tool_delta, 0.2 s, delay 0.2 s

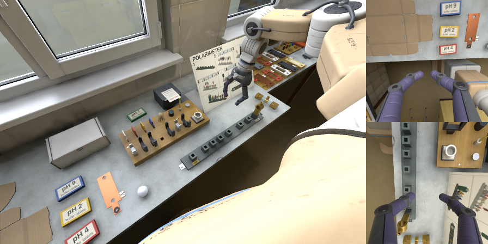R 222 492 531, -10 99 -7, -58 0 82, 51, tips 0 -34 146, 0 33 147. L -417 405 -55, 1 100 -1, 82 0 58, 14, tips 0 16 146, 0 -15 147. Base. Head -35 51. Camera 653, 0 78 62, 100 0 0

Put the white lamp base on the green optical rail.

R577550554499510500501t500500500i500501500 L500500500500500500501t500500500i500500500 B500500500
